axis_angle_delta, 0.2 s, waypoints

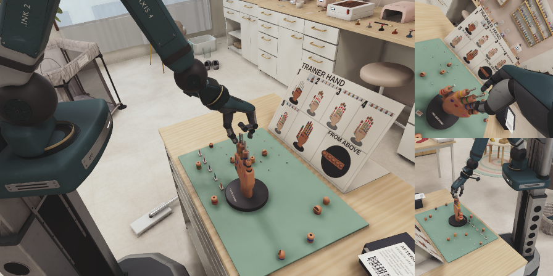R 508 109 232, 6 -13 -99, 92 39 0, 17, tips 15 25 124, 15 70 126, 6 43 76. Base. Camera 465 -512 685, -7 81 -58, 99 0 -12

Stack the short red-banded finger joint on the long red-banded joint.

position: -1.2 -0.5 4.1; rotation: 0.55 0.23 -0.80 1.9; thumb: 0.0 0.0 0.0; index: 0.0 -0.1 0.0; middle: 0.0 0.0 -0.1
base: 0.0 0.0 0.0
